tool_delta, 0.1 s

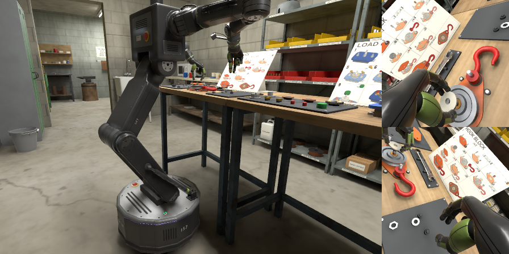R 227 -1 1206, -1 100 1, 39 0 92, 28, tips 15 25 124, 24 68 125, 6 68 125, -10 40 66, -21 39 60. L 49 54 1500, -3 100 1, -100 -3 -5, 37, tips 16 -20 124, 24 -71 125, 6 -72 125, -10 -43 56, -22 -42 51. Base. Camera 996, 0 26 96, 100 -1 0

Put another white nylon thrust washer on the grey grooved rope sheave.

R500500500500500500501t500500500i500500500m500500500l500500499 L501500500500500500485t502488498i499505499m500506499r500500500l500500500 B500500500
